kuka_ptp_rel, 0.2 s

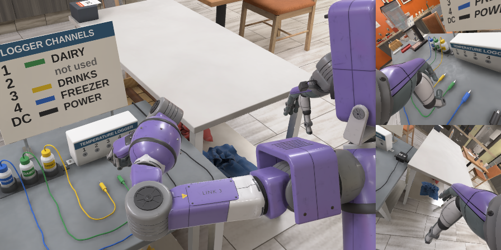R joints 151 20 -75 128 -87 104 -73, 375 18 191, -12 0 -99, 99 0 -12, 96, tips 15 -12 123, 21 106 124, 4 106 125, -13 107 122. L joints 10 88 36 118 54 -104 105, 441 505 83, 11 0 -99, -12 -99 -2, 15, tips 17 -26 106, 17 -68 107, 6 -44 75, -10 -40 67. Torso joints 230. Base. Camera -419 594 844, 77 -24 -59, -29 -96 1

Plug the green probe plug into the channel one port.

L: PTP_REL {A1 -2.83, A2 5.32, A3 -3.06, A4 -4.93, A5 2.93, A6 2.43, A7 9.53}
L: GRIP(14.9)
